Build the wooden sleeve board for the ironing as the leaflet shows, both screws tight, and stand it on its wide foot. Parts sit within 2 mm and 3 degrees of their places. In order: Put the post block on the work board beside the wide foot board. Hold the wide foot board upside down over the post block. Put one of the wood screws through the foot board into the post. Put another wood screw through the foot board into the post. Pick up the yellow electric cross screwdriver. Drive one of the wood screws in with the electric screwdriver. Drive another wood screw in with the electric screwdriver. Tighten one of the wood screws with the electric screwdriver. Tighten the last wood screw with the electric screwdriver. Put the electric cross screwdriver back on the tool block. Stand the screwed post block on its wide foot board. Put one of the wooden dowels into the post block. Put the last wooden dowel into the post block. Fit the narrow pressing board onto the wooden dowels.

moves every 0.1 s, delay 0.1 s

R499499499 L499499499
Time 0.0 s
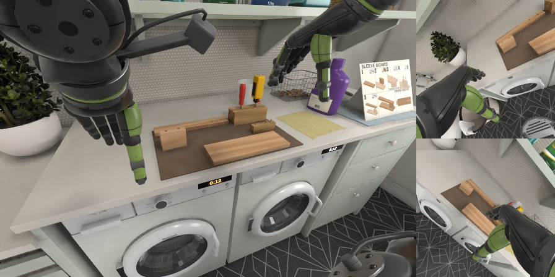C533 R542523339499600500450500587096t515488623i521606624m504606625r487607622l472604602e608519286 L466541308500600500551500414096t515512623i521394624m504394625r487393622l472396602e413497246 E469533

E510503
E535510
E567519
E593526
E600528
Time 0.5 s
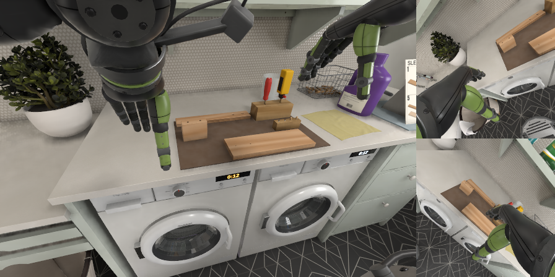C536 R561522330499600500466500594096t515488623i521606624m504606625r487607622l472604602e616517267 L480540313500600500536500407096t515512623i521394624m504394625r487393622l472396602e418496261 E479535

R499499498 L499499498 E586524
E555515
hold
hold
hold
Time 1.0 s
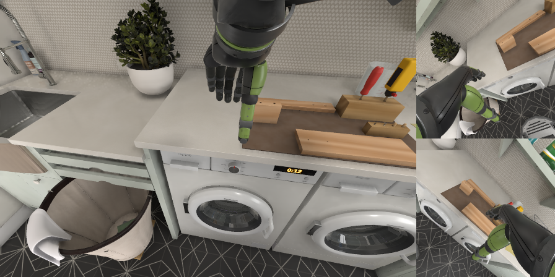C541 R592520303499600500501500600096t515488623i521606624m504606625r487607622l472604602e622516224 L511538315500600500501500400096t515512623i521394624m504394625r487393622l472396602e434494288 E500541

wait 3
R499498499
R499493499e500496500 L499494499e501495500
R498487499e500489500 L499487499e501488500
R498483499e501485500 L499483499e501483500
R499486500e501488500 L499487499e501486501
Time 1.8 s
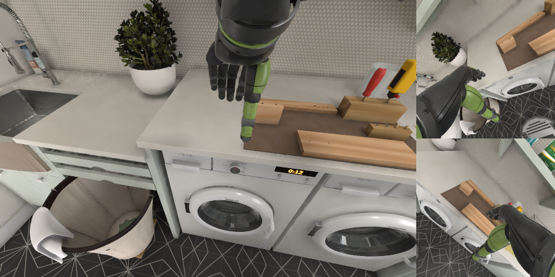C541 R592519302499600500501500600096t515488623i521606624m504606625r487607622l472604602e621514224 L511537315500600500500500400096t515512623i521394624m504394625r487393622l472396602e434492289 E500541

R499493500 L499494500e501493501
hold
hold
hold
L498498498
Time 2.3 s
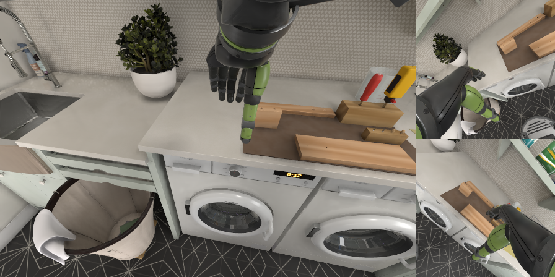C541 R592520302499600500501500600096t515488623i521606624m504606625r487607622l472604602e622516224 L511538315500600500500500400096t515512623i521394624m504394625r487393622l472396602e434494289 E500541

hold
B501496499
B501488496
B502480493
B503472491
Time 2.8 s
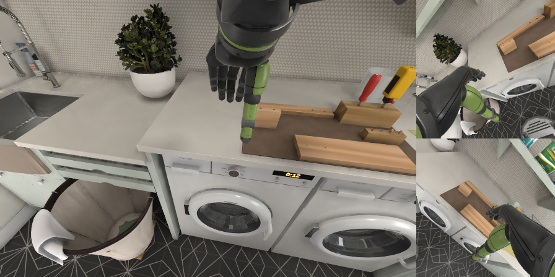C541 R593519302500600500501500600096t515488623i521606624m504606625r487607622l472604602e624516224 L511538315500600500500500400096t515512623i521394624m504394625r487393622l472396602e436494289 E500541

B505465489
B505459486
B505454484
B506449483
B506446483
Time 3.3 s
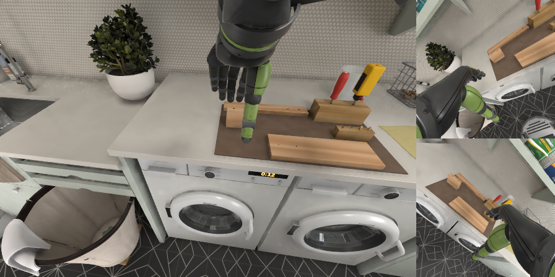C541 R593520302499600500501500600096t515488623i521606624m504606625r487607622l472604602e622516224 L511538315500600500500500400096t515512623i521394624m504394625r487393622l472396602e435494288 E500541

B506445482
B506445482
B506445482
B506447482
B505451483
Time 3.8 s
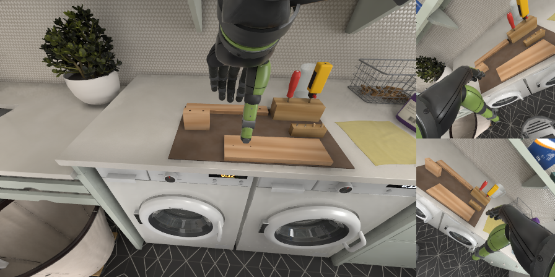C541 R592520302499600500501500600096t515488623i521606624m504606625r487607622l472604602e621516224 L511538315500600500500500400096t515512623i521394624m504394625r487393622l472396602e434494289 E500541

B505456485
B505461488
B504467490
B503474492
B502483494
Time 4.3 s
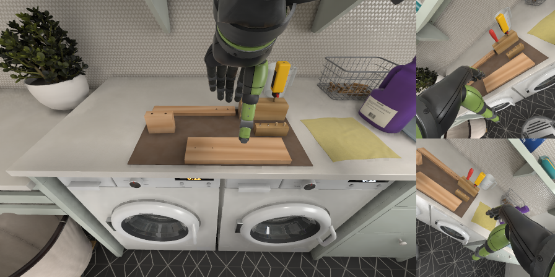C541 R592520302499600500501500600096t515488623i521606624m504606625r487607622l472604602e620515224 L510538315500600500500500400096t515512623i521394624m504394625r487393622l472396602e432494289 E500541

R497498498 B501491496
hold
hold
hold
hold
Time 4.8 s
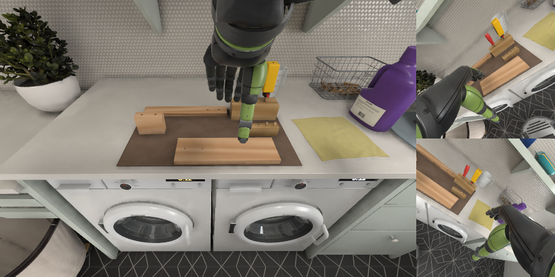C541 R592519302500600500501500600096t515488623i521606624m504606625r487607622l472604602e622515224 L510538315500600500500500400096t515512623i521394624m504394625r487393622l472396602e434494289 E500541

hold
hold
hold
hold
hold
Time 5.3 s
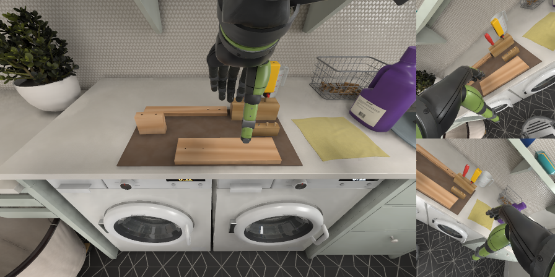C541 R592520302499600500501500600096t515488623i521606624m504606625r487607622l472604602e621516224 L511538315500600500500500400096t515512623i521394624m504394625r487393622l472396602e434494289 E500541

hold
hold
Li501500500r500508501l500501501
Li502500500m501500500r500538496l502520507
Lm502500500r502563471l505552498
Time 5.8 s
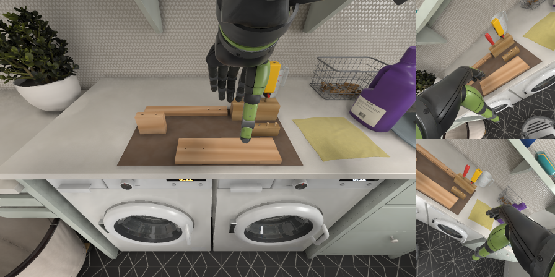C541 R592520302499600500501500600096t515488623i521606624m504606625r487607622l472604602e622516224 L511538315500600500500500400096t515512623i521394624m504394625r487395622l472396602e434494289 E500541

Li502500500r502554450l507563471
Lr502528451l505542452
Lr501505472
Ll500500482
Lr500500497
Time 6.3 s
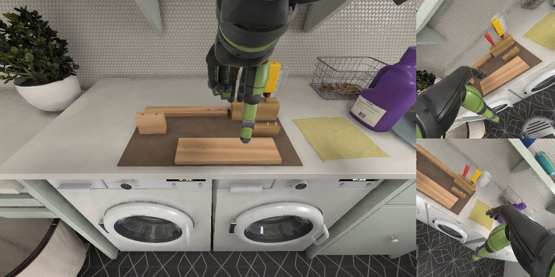C541 R592520302499600500501500600096t515488623i521606624m504606625r487607622l472604602e622516224 L511538315500600500500500400096t515512623i524395624m506394625r490460569l478462565e434494289 E500541

L497500502t500489501i500515501m500512500l501500498
L492502506t500488501r500500499
L484505514t500487501i500513500m500512500
L475508524t500488500i500509500m500512500
L468510532t500494500i500505500m500510500
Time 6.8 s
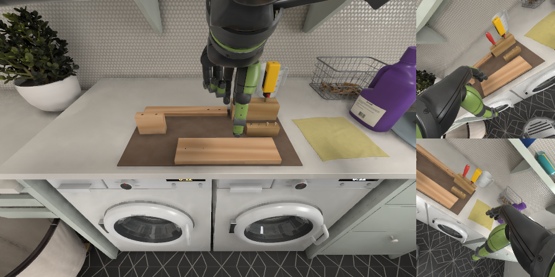C541 R592520302499600500501500600096t515488623i521606624m504606625r487607622l472604602e621516224 L508539318500600500500500400078t515500624i524410625m506406625r490460566l479461560e431495290 E500541

L465512536500499500500t500495500i500504500m500505500
L464513537t500495500i500502500m500502500e473517505
L464512538t501478498i499510499m500509498r500500498l500500498e474517503
L463512537t500493500i500504500m500504500r500500499l500500499e475518503
L463512537501499500500t500503500i500498500m500499500r500500501e477518503
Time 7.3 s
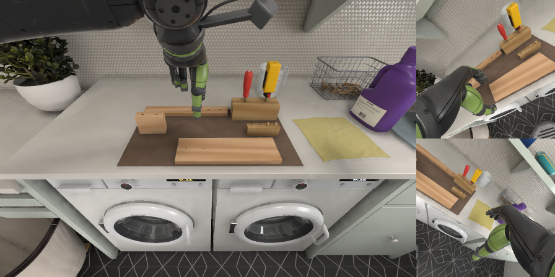C541 R592520302499600500501500600096t515488623i521606624m504606625r487607622l472604602e622516224 L488547340500600499501499400048t516482624i523420625m506419624r490460565l479461559e413507294 E500541

L463512537r500500501l500500501e480518503
L463513538e483518502
L463513538500499499500
L463512537
L463512537501499500500
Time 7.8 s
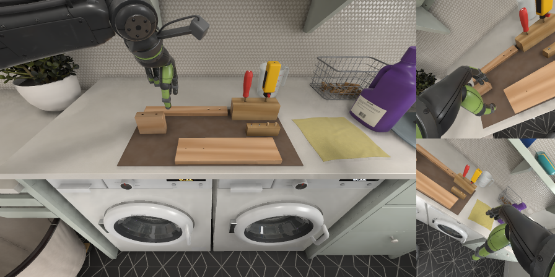C541 R593520302499600500501500600096t515488623i521606624m504606625r487607622l472604602e622516223 L470554359500600499502499400059t515490624i524416625m506416625r490460566l478461560e406515295 E500541

L464513537
L464513537e497513505
L465514536
L469516531501499500500
L476520523
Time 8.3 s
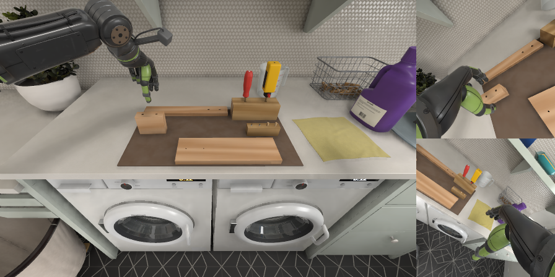C541 R593520302499600500501500600096t515488623i521606624m504606625r487607622l472604602e622516223 L451561380500600499503499400060t515490624i524416625m506416625r490460566l478461560e403523298 E500541

L485520514
L493516506
L498509501
L500503499
hold
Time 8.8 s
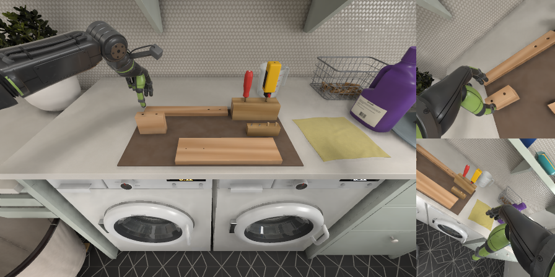C541 R593520302499600500501500600096t515488623i521606624m504606625r487607622l472604602e622516223 L444571388500600500504500400060t515490624i524416625m506416625r490460566l478461560e402529300 E500541

hold
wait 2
L499499498
L499498498
L498498498
hold
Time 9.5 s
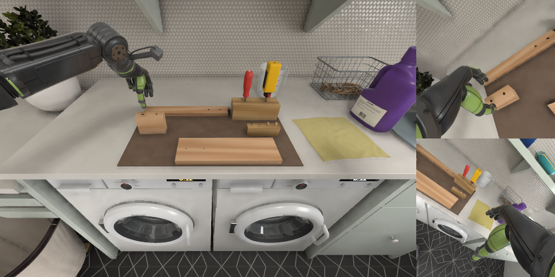C541 R593520302499600500501500600096t515488623i521606624m504606625r487607622l472604602e622516223 L444571388500600500504500400060t515490624i524416625m506416625r490460566l478461560e402530300 E500541

hold
hold
L499504498
L499510497
L499518496e496504499
L498524495500499500500
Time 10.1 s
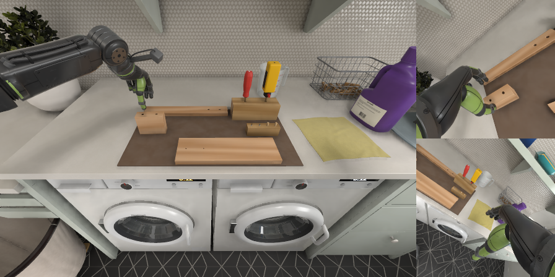C541 R593520302499600500501500600096t515488623i521606624m504606625r487607622l472604602e622516223 L444573387500600500504500400060t515490624i524416625m506416625r490460566l478461560e401531300 E500541

L498525496
L499525497
L499521498
L499517498
L499510499
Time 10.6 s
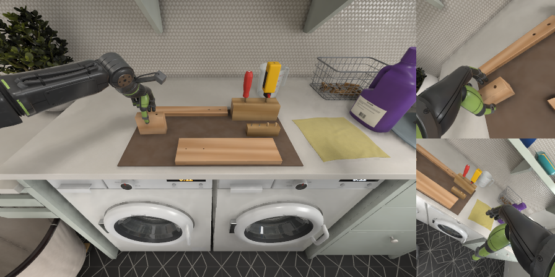C541 R593520302499600500501500600096t515488623i521606624m504606625r487607622l472604602e622516223 L444587386500600500505500400060t515490624i524416625m506416625r490460566l478461560e399536300 E500541

L499506499
hold
hold
Lt500494500i500505500m500505500
L499499499
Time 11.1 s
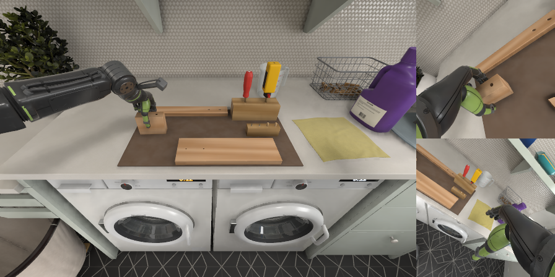C541 R593520302499600500501500600096t515488623i521606624m504606625r487607622l472604602e622516223 L444590386500600500505500400060t515490624i524416625m506416625r490460566l478461560e399537300 E500541

Lt500494500i500505500
Lt500496500i500505500m500505500
Lt500496500i500505500
Li500505500m500505500
Lt500496500i500505500m501505500
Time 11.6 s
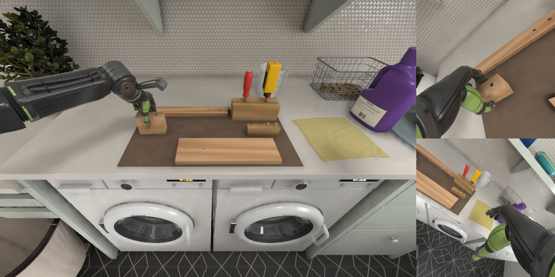C541 R593520302499600500501500600096t515488623i521606624m504606625r487607622l472604602e622516223 L443591386500600500505500400045t515483624i524424625m506423625r490460566l478461560e399537300 E500541

Lt500496500i500505500
Lt500496500i500505500m500505500
Lt500496500i500501500m500505500
Lt500496500i500499500m500505500
Lt500494499i500504499m500502499
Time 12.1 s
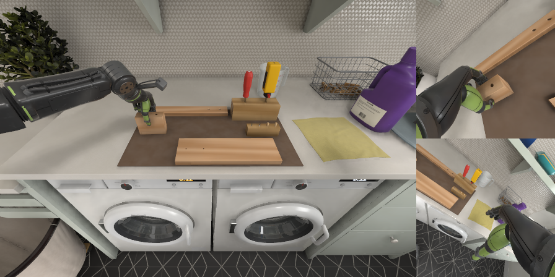C541 R593520302499600500501500600096t515488623i521606624m504606625r487607622l472604602e622516223 L443590386500600500505500400034t515478625i524429626m506429625r490460566l478461560e399537300 E500541

L499499498t501481495i499511498m499508497r500499498l501499498
Lt503469489i498517495m499515494r500500497
Lt503467487i498518495m499517493l501500497
Lt503466487i498519494m499518493r500500497l500500497
Lr500500497
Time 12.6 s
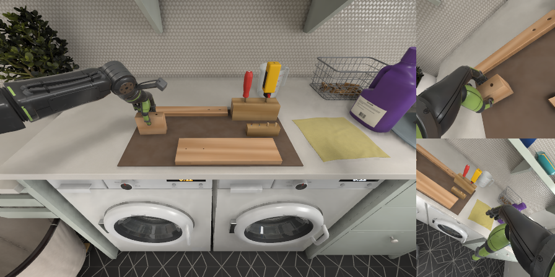C541 R593520302499600500501500600096t515488623i521606624m504606625r487607622l472604602e622516223 L443591386500600500505500400030t515475624i524430625m506430625r490460563l479460557e399537300 E500541

Lr500500497l500500498
Lr500500497l501499498
hold
Lr500499497l500499498
hold
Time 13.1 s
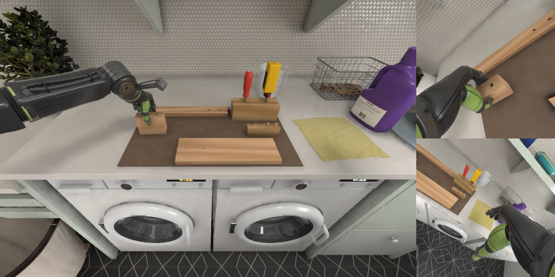C541 R593520302499600500501500600096t515488623i521606624m504606625r487607622l472604602e622516223 L443591386500600500505500400030t515475624i524430625m506430625r490460559l479459554e399537300 E500541

Lr500499498l500500498
hold
hold
Lr499499499l500499499
hold
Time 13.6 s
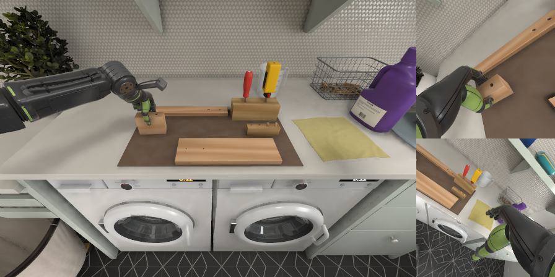C541 R593520302499600500501500600096t515488623i521606624m504606625r487607622l472604602e622516223 L443591386500600500505500400030t515475624i524430625m505430625r490459557l479459552e399537300 E500541

hold
Ri501500500r500495501 Lr500499499
Rm501500500r500472499l501485506
Ri502500500m502500500r501440477l505454502
Rr502441452l507437478
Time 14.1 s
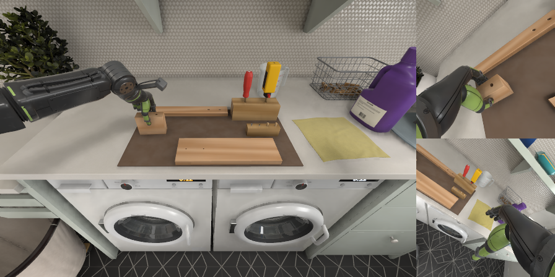C541 R593520302499600500501500600096t515488623i522605624m504606625r487598623l472601604e622516223 L443591386500600500505500400030t515475624i524430625m505430625r490458556l478458551e399537300 E500541

Rr505465447l506452454
Rr503492467l504480457
Rr500499491
Rr500500498l501500496
Rr499500498l501501497
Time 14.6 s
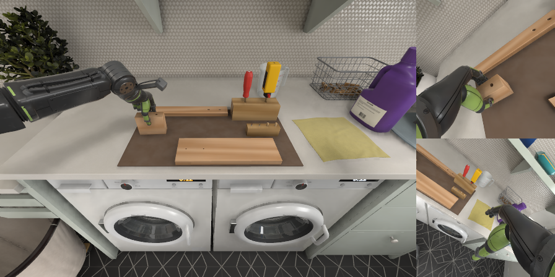C541 R593520302499600500501500600096t515488623i523606624m506606625r491540569l478538562e622516223 L443591386500600500505500400030t515475624i524430625m505430625r490457556l478458551e399537300 E500541

hold
Rl500501498
hold
R497499499500501502500
R495500500499502504500
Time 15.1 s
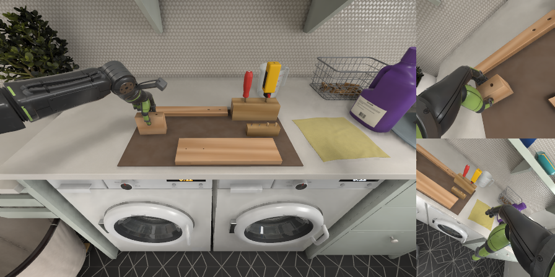C541 R593520302499600500502500600096t515488623i523606624m506606625r490540566l479539560e622516223 L443591386500600500505500400030t515475624i524430625m505430625r490457556l478458551e399537300 E500541

R493501501499503505500
R491501501498504507500
R489502502497505509500
R488502503497506511500
R486502503497508512500
